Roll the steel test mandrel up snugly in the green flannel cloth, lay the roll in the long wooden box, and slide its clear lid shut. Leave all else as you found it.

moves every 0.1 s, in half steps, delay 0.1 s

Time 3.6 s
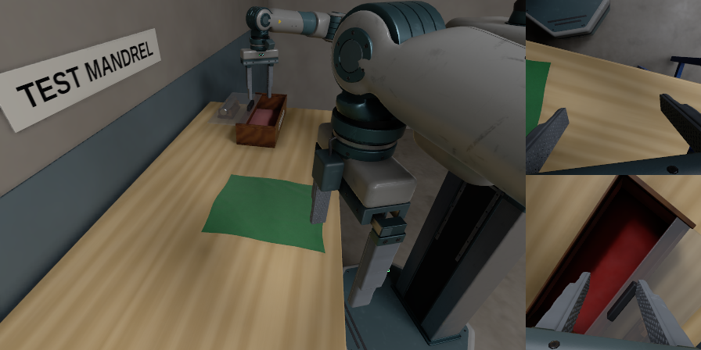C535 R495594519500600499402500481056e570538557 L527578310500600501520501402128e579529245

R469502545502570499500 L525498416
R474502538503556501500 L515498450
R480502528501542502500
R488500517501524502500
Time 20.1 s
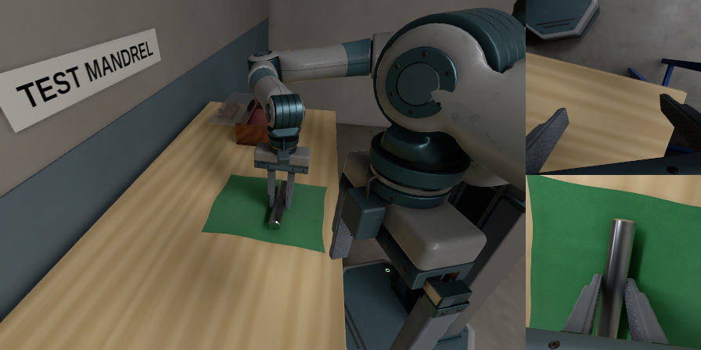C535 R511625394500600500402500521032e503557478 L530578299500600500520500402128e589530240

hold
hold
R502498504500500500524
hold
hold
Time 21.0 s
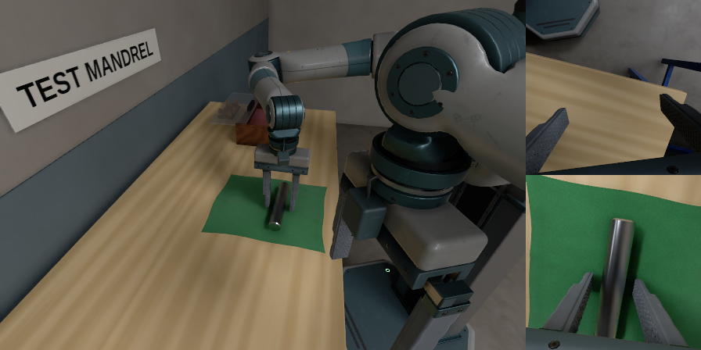C535 R511625394500600500402500521056e503557479 L530578299500600500520500402128e589530240

R524438494500500500497
R551436485e489462474
R581454474500500500494
R604484467502500499482
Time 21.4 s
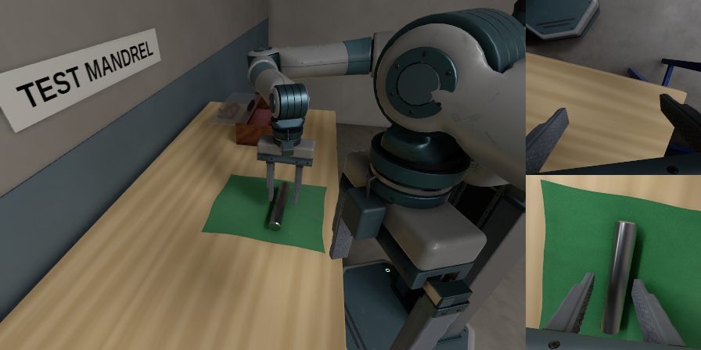C535 R516616393500600500402500522047e502552475 L530578299500600500520500402128e589530240

R614510464
R599534470502500499490
R570552478
R538558490499500498500
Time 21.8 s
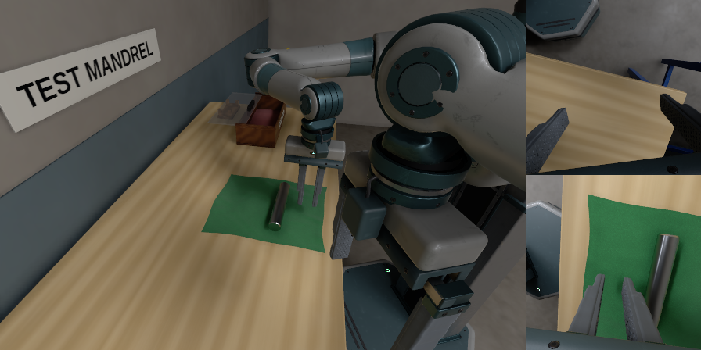C535 R532618387499600501402499521025e501556464 L530578298500600500520500402128e588530241

R517552498
R507538501
R504524503
R501514502
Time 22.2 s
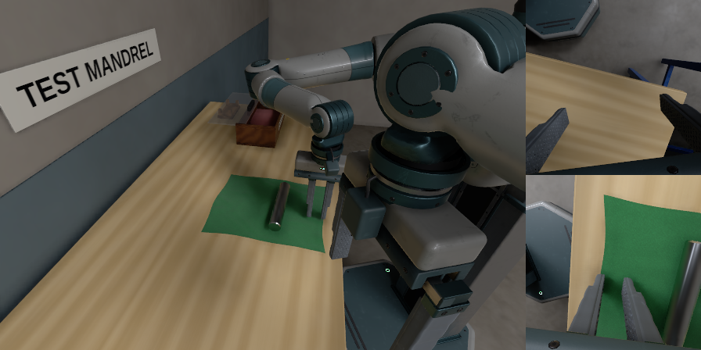C535 R535626386500600501402500521025e502561463 L530578299500600500520500402128e588530241

R496506502
R495504503500500500492
R491504505
R489504505500502500490
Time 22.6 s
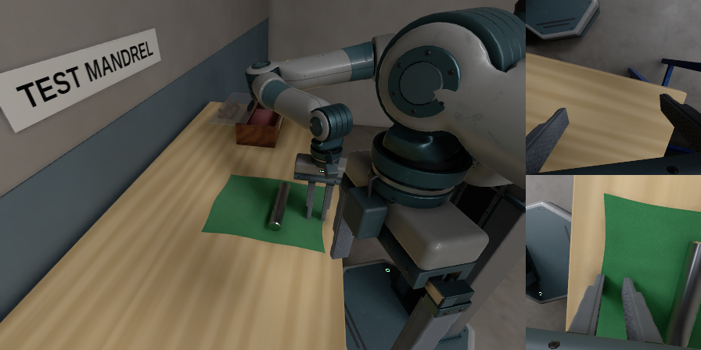C535 R535627386500600500402500521017e502561464 L530578299500600500520500402128e588530241

R488504506500502500492
R489504505501500502493
R489504505501500502495
hold
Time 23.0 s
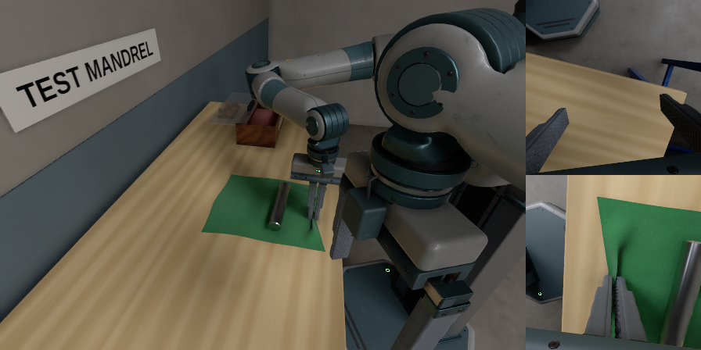C535 R533627387500600501402500522002e502561465 L530578299500600500520500402128e588530241

R496502504
R497502504
R497502504
hold
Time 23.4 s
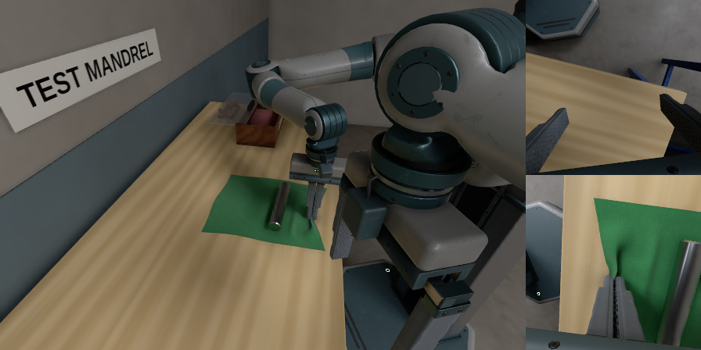C535 R532627387500600501402500522002e502561465 L530578299500600500520500402128e588530241

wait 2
R496486504
R489466505
R473444509
R457430513
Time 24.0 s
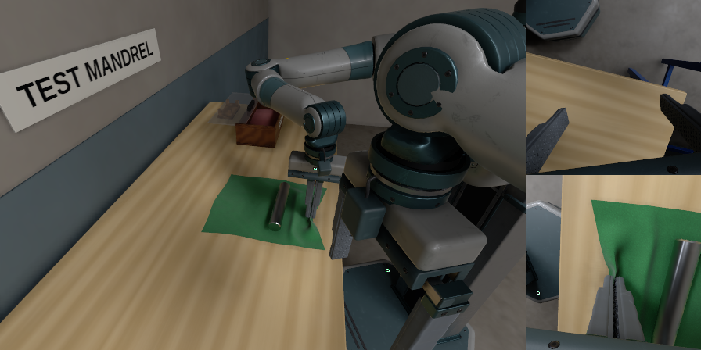C535 R530623387500600501402500522002e501558466 L530578299500600500520500402128e588530241

R438430516e495442534
R422440519
R410458521
R404478522
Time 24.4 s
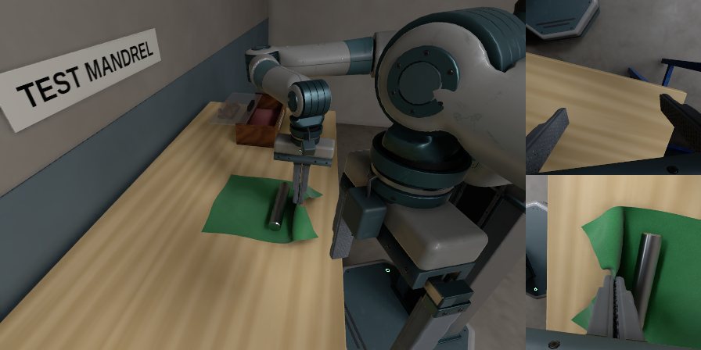C535 R519614390500600501402500522002e501550472 L530578299500600500520500402128e588530241

R406500523
R414520521498500501500
R430538517
R447550516
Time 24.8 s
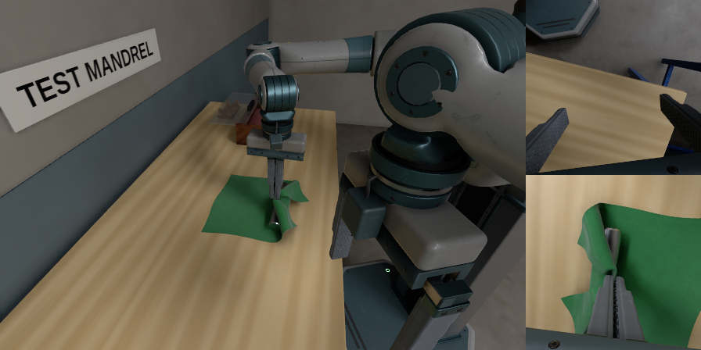C535 R505615393501600501402500522002e502550477 L530578299500600500520500402128e589530240

R467552510
R479548506
R487532505
R491518505500500500511
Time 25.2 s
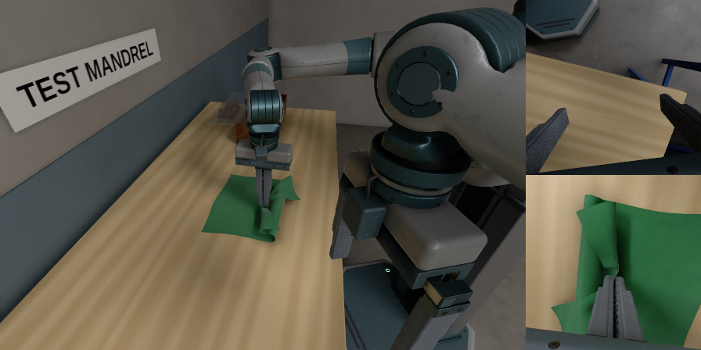C535 R500623394500600500402500522002e503555478 L530578299500600500520500402128e589530240

R491504505
R491494505500500500509
R493478504
R495460503499502503506
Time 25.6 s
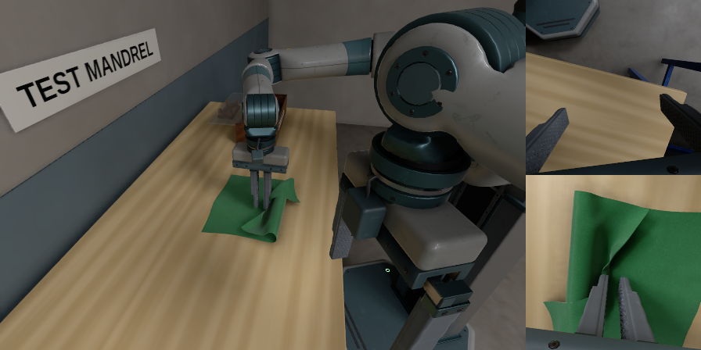C535 R499623394501600501402500522015e503555479 L530578299500600500520500402128e589530240

R500436500497512504500
R509424495495526507503
R517438489493546513500
R526464485488564517504
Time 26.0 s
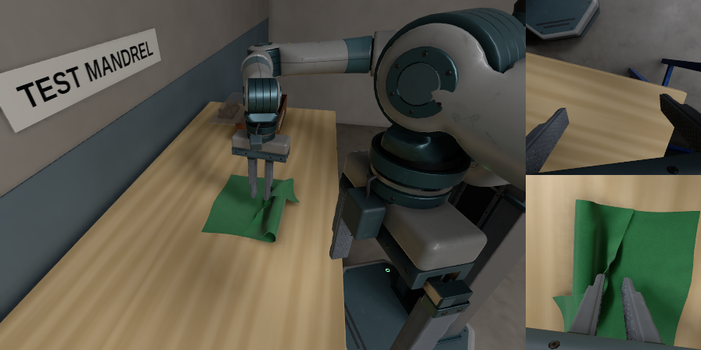C535 R499613394497600499406498533024e502550479 L530578299500600500520500402128e589530240

R529488483488574520500
R531498482486580521503
R531502482486582521500e496512471
R533504481486582521503
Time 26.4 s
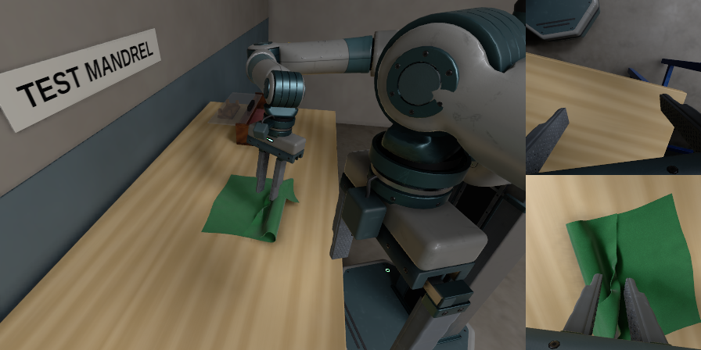C535 R503612390484599496428492569031e502551477 L530578299500600500520500402128e589530240

R534504483486582521500
R535502485487582522503e492502439
R535502485485582523500e489468429
R533500485485582523503e489444420
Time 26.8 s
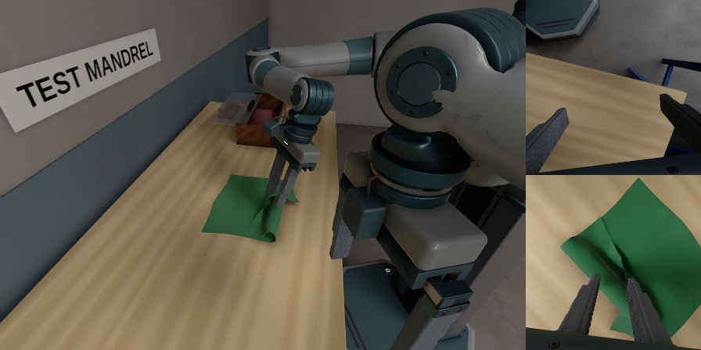C535 R509613387471596498466491594037e500551468 L530578299500600500520500402128e589530240

R534502487486582521500e491436412
R532500488486578521500e493426407
R527502491488566517500e499430415
R520500495491548513500e503436431
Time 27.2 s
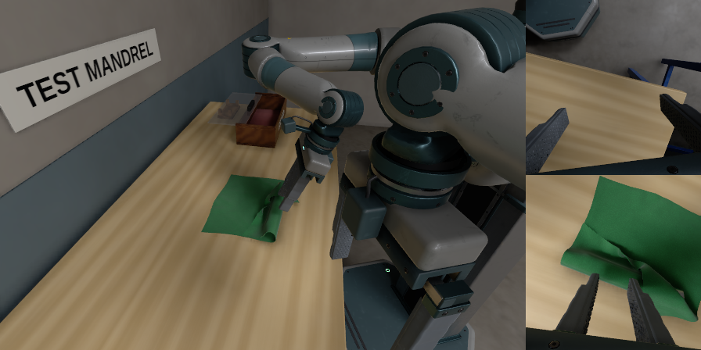C535 R513613385461592506509497600040e499540454 L530578299500600500520500402128e588530241

R513498500495530507500e502458461
hold
hold
hold
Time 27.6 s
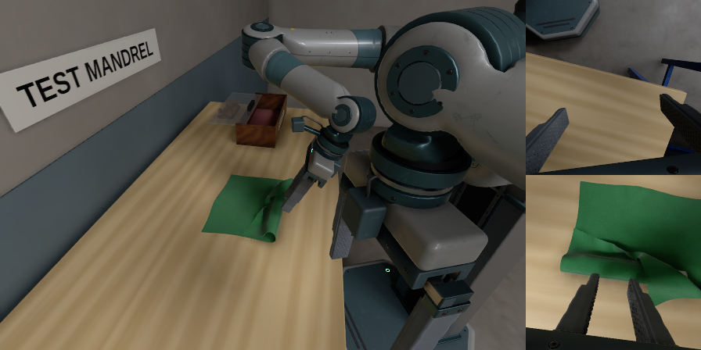C535 R515613385459591509522500598040e499535449 L530578299500600500520500402128e588530241

hold
hold
R492514502
R484528504
R479540504
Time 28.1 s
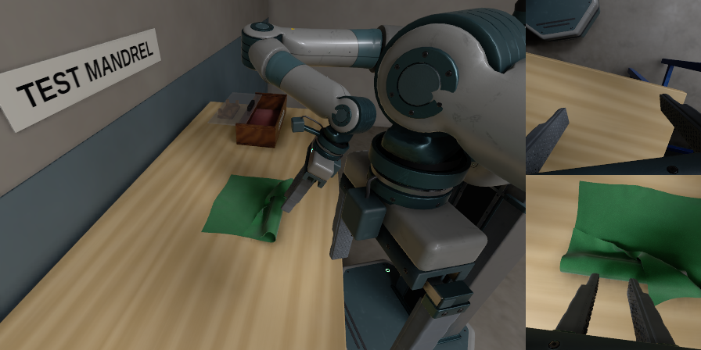C535 R514614384459591509522500598040e499536449 L530578299500600500520500402128e588530241

R479542506
R477528507
R473512509
R457496513
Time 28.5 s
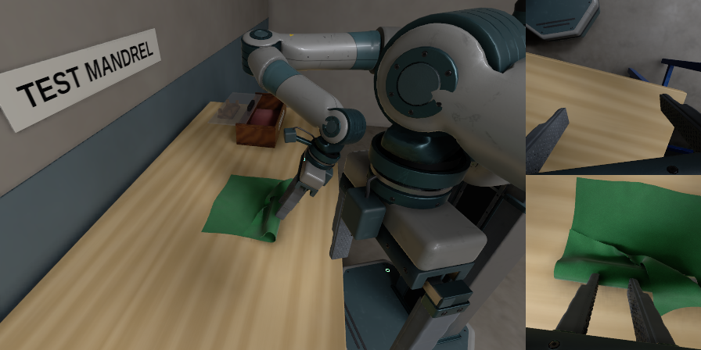C535 R511620385459591509522500598040e499539452 L530578299500600500520500402128e588529241

R441492516500502504500e499486534
R443490516503502519500e500482504
R457492513507500537500
R471496508512500550500
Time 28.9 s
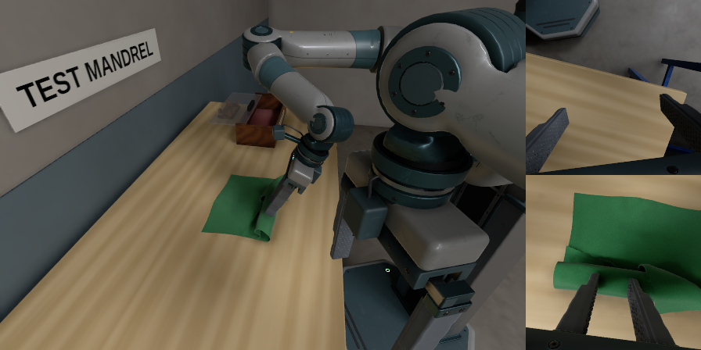C535 R503618387455589510522500597040e499536453 L530578299500600500520500402128e588529241

R482498505514500558500e507492400
R483500506513500561500e516490382
R483502506514500563500e521504377
R481504507513500561500e525520382
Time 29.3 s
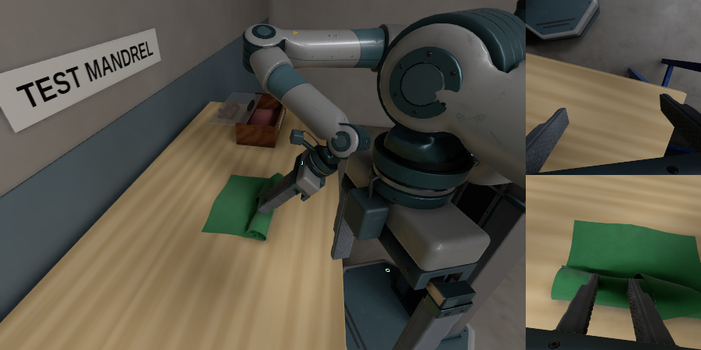C535 R500617388430570516522500598040e501535436 L530578299500600500520500402128e588530241

R479508506514500558500e536516372
R462514510511500548500e528508405
R442520514508500534500e518502446
R422524519506500521503e503504492
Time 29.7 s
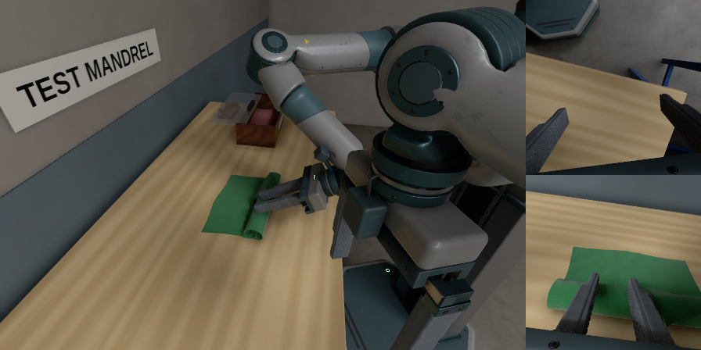C535 R495616389412543520522500597040e505537420 L530578299500600500520500402128e588530241

R411522523504500516503e494496514
R407522525504498512500e490508530
R405520526503498510500e487512540
R405520526502498508497e486508543
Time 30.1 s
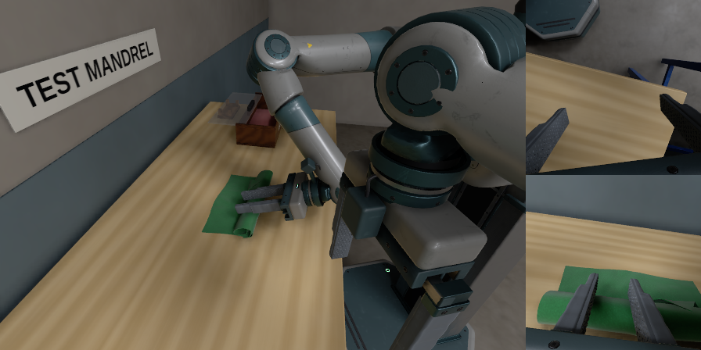C535 R481619392408533521522500597043e504537424 L530578299500600500520500402128e588530241

R407520525
R409520524
R415520523
R431520519
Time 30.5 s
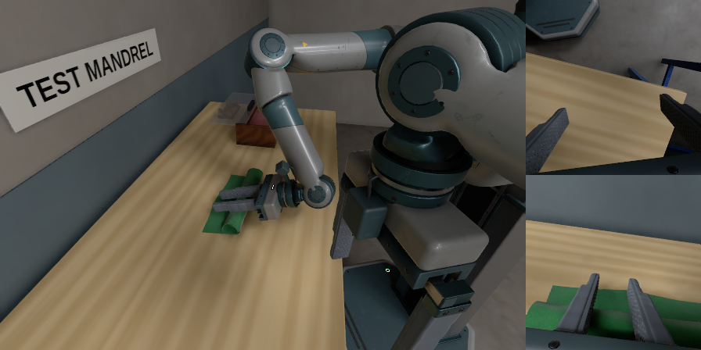C535 R466621395407531521522500598040e502536430 L530578299500600500520500402128e588530241

R449516515500500500500
R469504509500500500503
R483490506499500503507
R496470506e500478504
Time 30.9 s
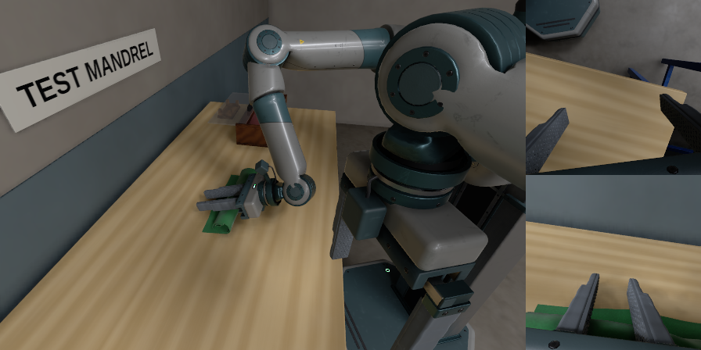C535 R458622397408532521522499598046e502535434 L530578299500600500520500402128e588530241

R510452511499500503520e501464506
R543448514499500503500e502464504
R577454519498500501517e504476496
R602466520e504490489
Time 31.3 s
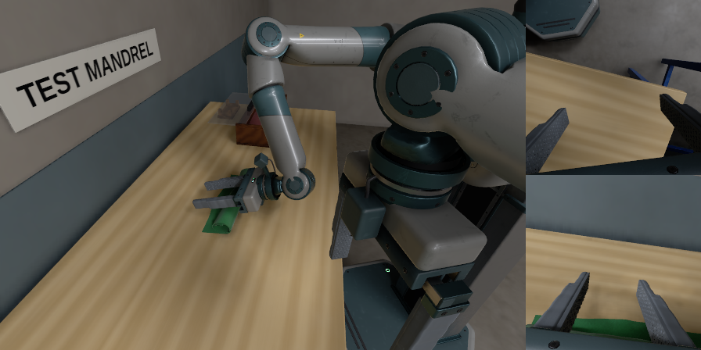C535 R461616398407531521522500598080e502529434 L530578299500600500520500402128e588530241

R605470521501500502506e504500482
R590478517
R567486513
R540490509
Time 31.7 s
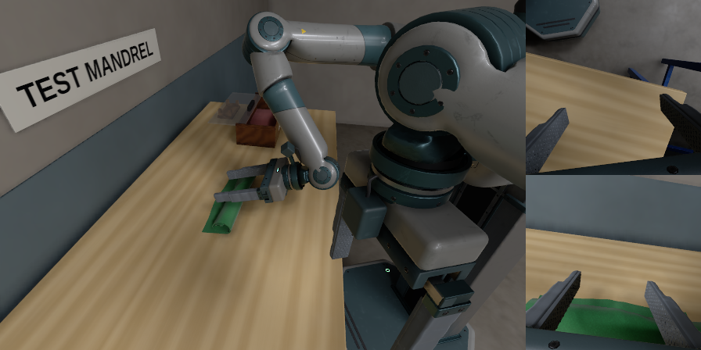C535 R476612401407531520521500598090e502529432 L530578299500600500520500402128e588530241

hold
hold
hold
hold
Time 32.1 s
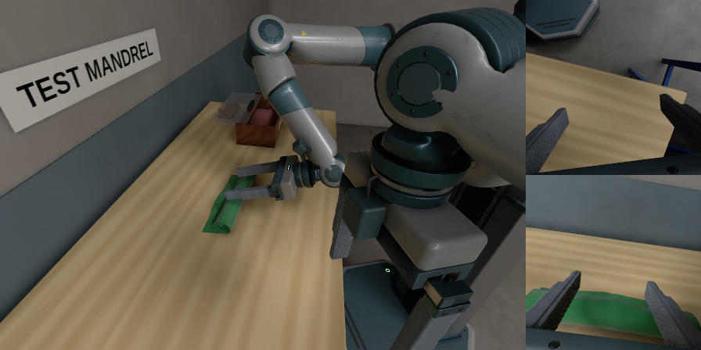C535 R480611401407531521522500598090e502530432 L530578299500600500520500402128e588530241

R497512504
R496526504499502498500
R496536504
R500536504
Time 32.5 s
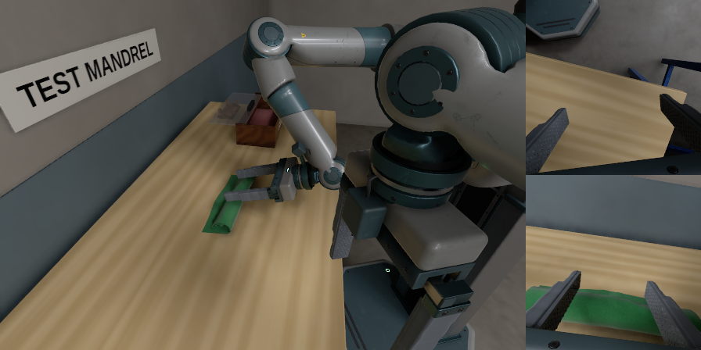C535 R479614402407531522523500597090e502532432 L530578299500600500520500402128e588530241

R496528504
R485516505498500501500
R465514511e497498513
R446516516e497492520
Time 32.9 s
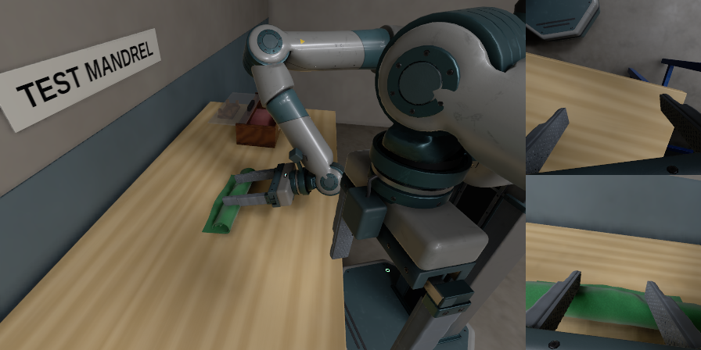C535 R477617402407530522523501597090e502535432 L530578299500600500520500402128e588530241

R429518520e496490527
R419520521e492490538
R412522522e490510555
R411522523e489520562
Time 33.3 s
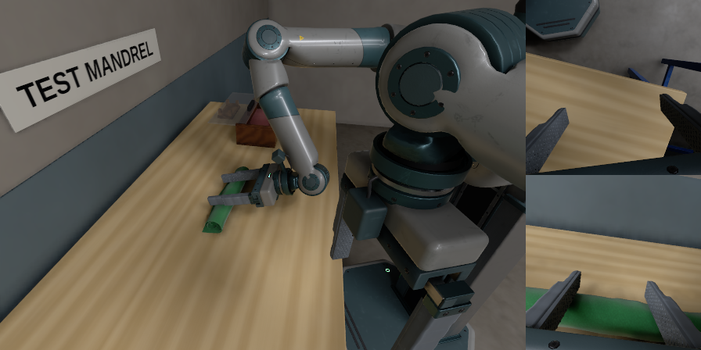C535 R464619405407530522523499597090e501533437 L530578299500600500520500402128e588529241

R413522524
R421522522e492524556
R437520516e494526546
R455518514e496530536
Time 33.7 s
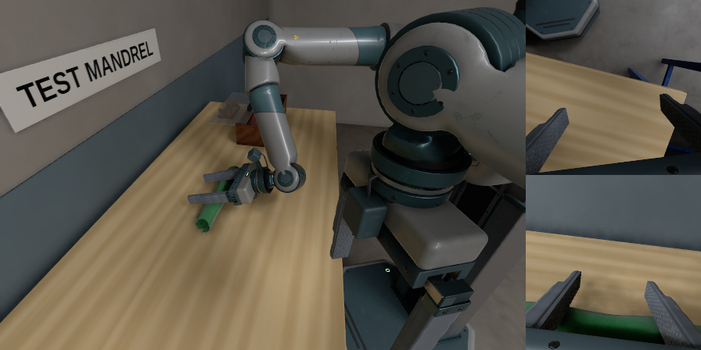C535 R451620408408531522523501597090e500535447 L530578299500600500520500402128e588530241

R475514508e498526519
R488512506e499520507
Re500516500
hold
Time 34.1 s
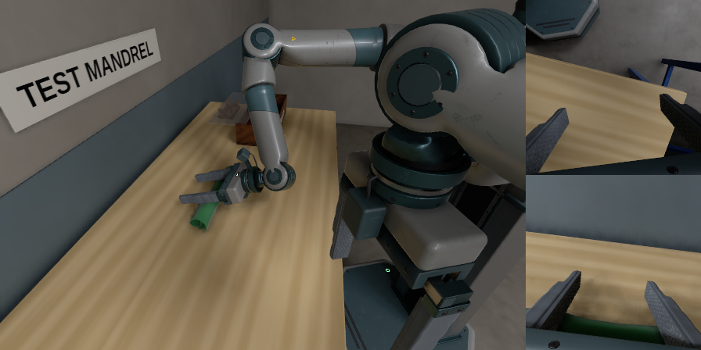C535 R448621409408532522523501597090e499537450 L530578299500600500520500402128e588529241

hold
hold
R502496504
R497482504503498501497
R493458504504492496500
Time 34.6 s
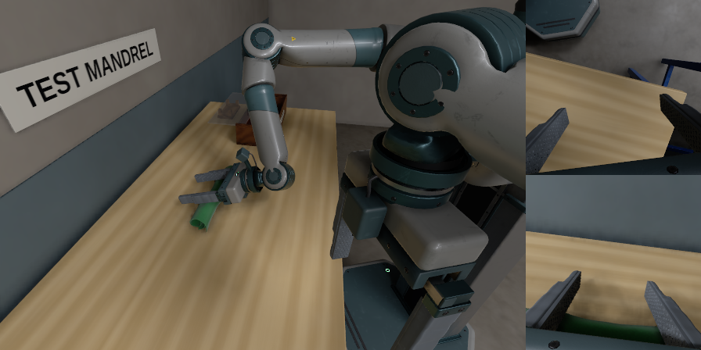C535 R448621409408532521523500597089e499536451 L530578299500600500520500402128e588530241

R490438503510482488500
R501444497518468473500e507422575
R516462492527454460496e511440609
R526480489531444451500e515462636
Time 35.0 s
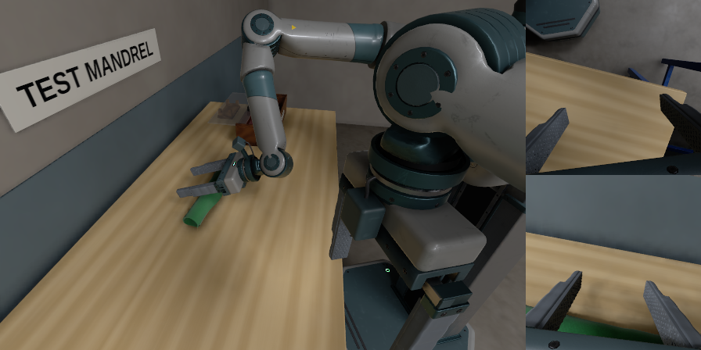C535 R447614409409539514512492599082e500525461 L530578299500600500520500402128e589530240

R531488486532438448500e521478642
R533490485531436446500e525480629
R537490485533434445495e527472607
R538490487533434445500e526464579
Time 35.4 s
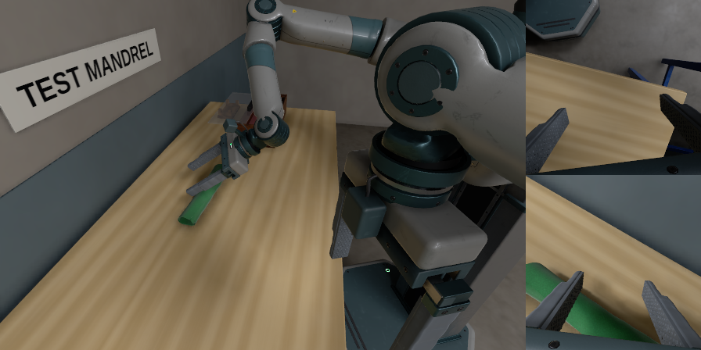C535 R451612407423563496476476594077e504521481 L530578299500600500520500402128e589530240

R541488488533434445497e524454551
R542488490532436443500e519446524
R543484492532436443497e513442495
R544484493532438443500e506452477
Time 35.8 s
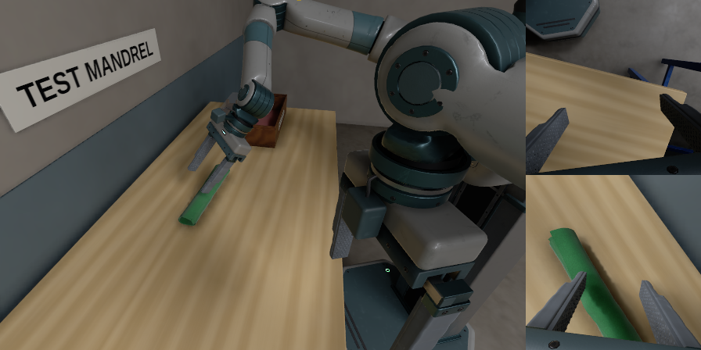C535 R457611405449585488438473574071e507513487 L530578299500600500520500402128e589530240

R545482495531438446500e499468462
R545482495531438446500
R544482498529440447496
R540484500526448453500
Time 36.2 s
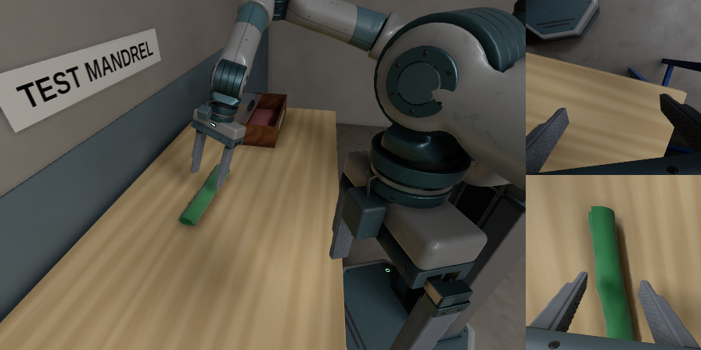C535 R463609405479597492412485544067e507508481 L530578299500600500520500402128e588530241

R531488500518460464500
R521492501511476478500
hold
hold
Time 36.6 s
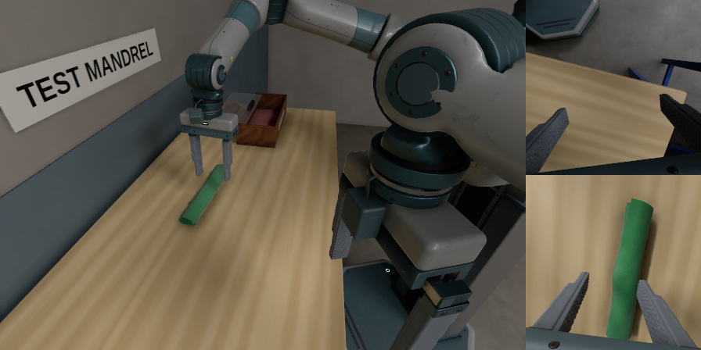C535 R468607404499600500403499524068e505510476 L530578299500600500520500402128e589530240

hold
hold
R493506504
R481516507500502500500
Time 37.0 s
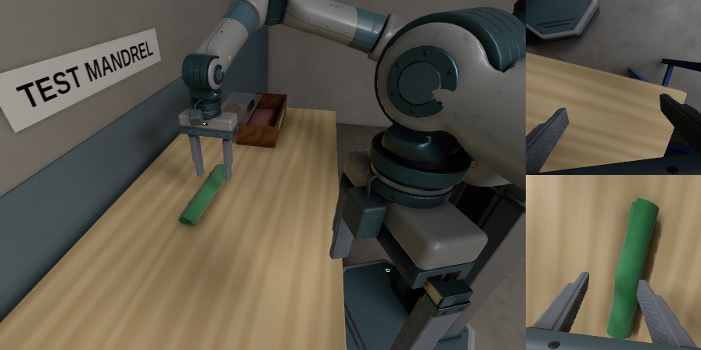C535 R468607404500600500403500523068e505510475 L530578299500600500520500402128e589530240

R466538513500504500500
R459560516500506500500
R467576515
R480580510498504501500
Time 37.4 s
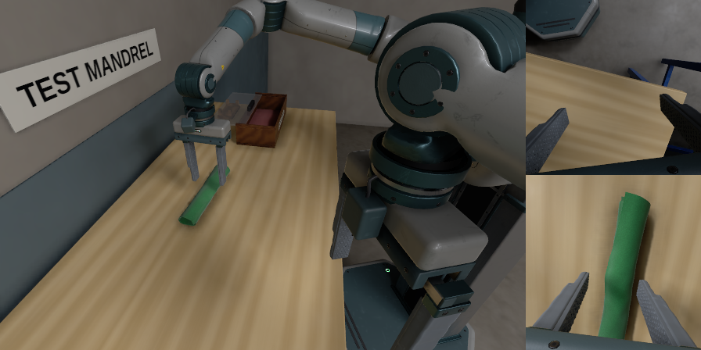C535 R462615406501600500403500525068e503517474 L530578299500600500520500402128e589530240

R491568505
R499552503e493532490
R501532502e495516485
R501518502e496510488
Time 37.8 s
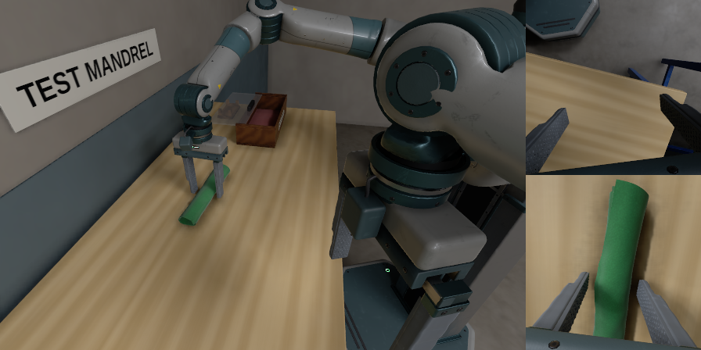C535 R461625406500600500403500526068e502522473 L530578299500600500520500402128e589530240

R501508502e497506490
Re497508495
hold
R501498502500500500460
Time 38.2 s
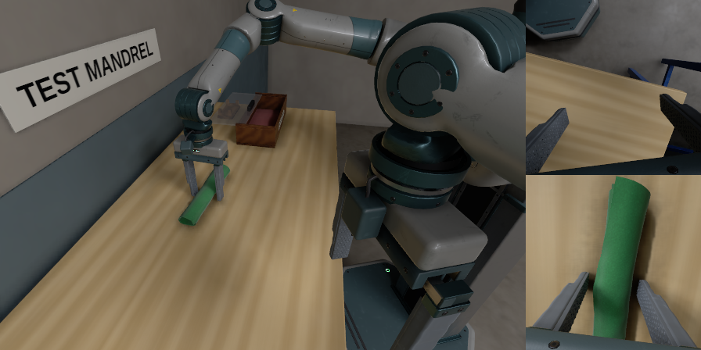C535 R461626406500600500403500526068e502522472 L530578299500600500520500402128e589530240

R501498502500500500460
R501498502500500500460
R503498501500500500490
R504498503500500500490
R504498503500500500490
hold
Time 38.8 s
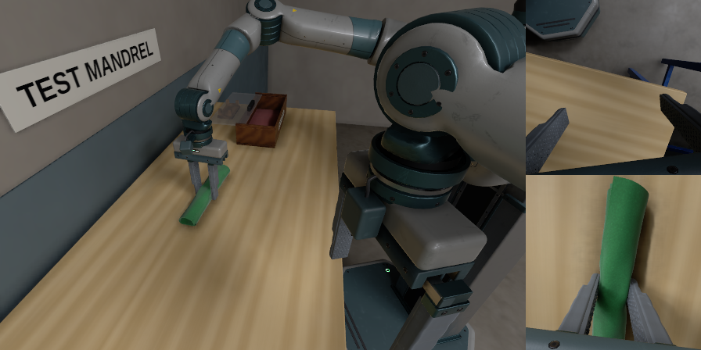C535 R461626406500600500404500526037e502522472 L530578299500600500520500402128e589530240

hold
R503498501
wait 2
R503482501
R504460503
R504424504
R506388512
R512364528
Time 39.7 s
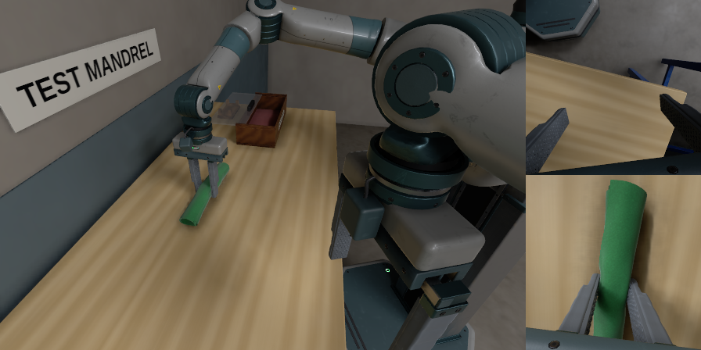C535 R461621407500600500403500526037e503518474 L530578299500600500520500402128e589530240

R518352545
R527366571500498500500e536430571
R535388595e543442590
R543420615e549458605
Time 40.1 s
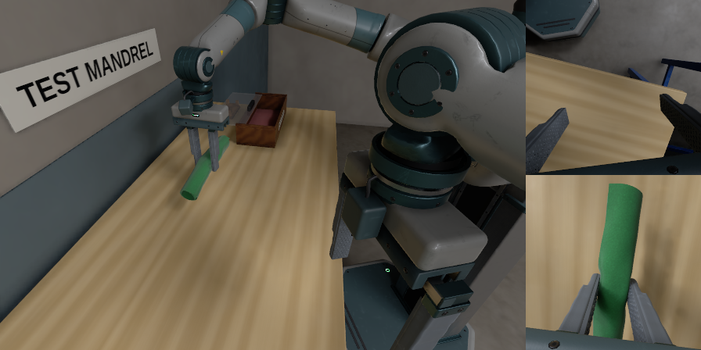C535 R463600414500600500403500526037e509507486 L530578299500600500520500402128e589530240

R547446629502498499500e552478615
R551468636e556492620
R550482638502496499500e561502619
R551492640e565510619
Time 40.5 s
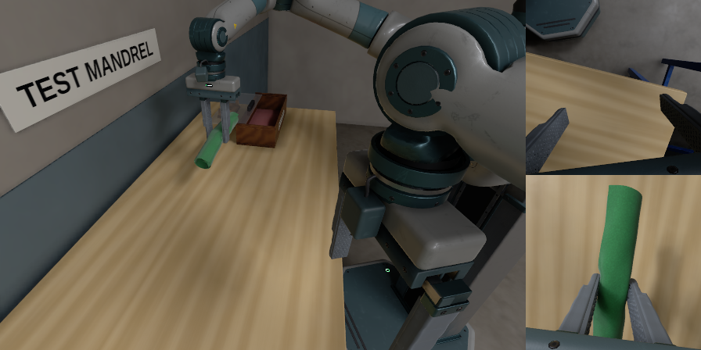C535 R470593434500600500403500525037e518504506 L530578299500600500520500402128e589530240

R552494637e570516617
R552494637500498500500e572536616
R553494639e579550617
R553494639500496500500e587554613
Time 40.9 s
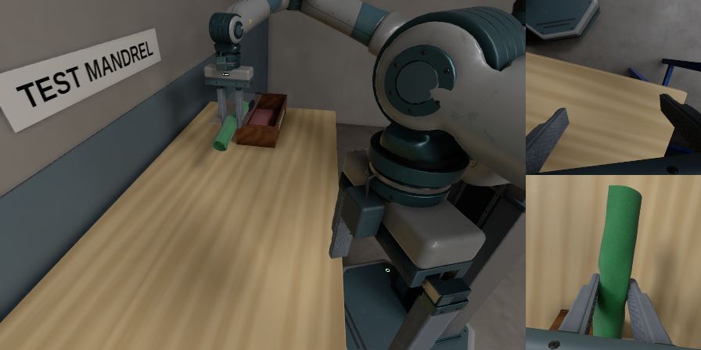C535 R478593456500600500403500523037e530509526 L530578299500600500520500402128e589530240

R553494639e590550602
R553494639e595548595
R552494637502498499500e594550584
R552494637e598552578
